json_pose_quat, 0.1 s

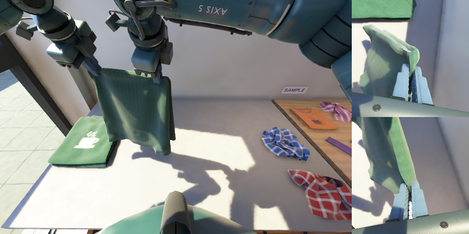R 481 52 1233, 48 -1 -87, 85 -24 47, 6. L 527 249 1235, 48 -2 -88, 85 -23 47, 7. Base. Head 0 41. Camera 114 0 1403, 75 0 -66, 0 -100 0
{"right": {"position": [0.481, 0.052, 1.233], "rotation": [0.157, 0.764, 0.595, 0.195], "gripper": 0.006}, "left": {"position": [0.527, 0.249, 1.235], "rotation": [0.164, 0.763, 0.597, 0.188], "gripper": 0.007}, "base": [0.000, 0.000, 0.000], "head": [-0.001, 0.722]}

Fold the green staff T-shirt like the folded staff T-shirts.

{"right": {"position": [0.518, 0.049, 1.233], "rotation": [0.192, 0.728, 0.623, 0.213], "gripper": 0.004}, "left": {"position": [0.547, 0.250, 1.236], "rotation": [0.195, 0.726, 0.626, 0.207], "gripper": 0.005}, "head": [-0.001, 0.723]}
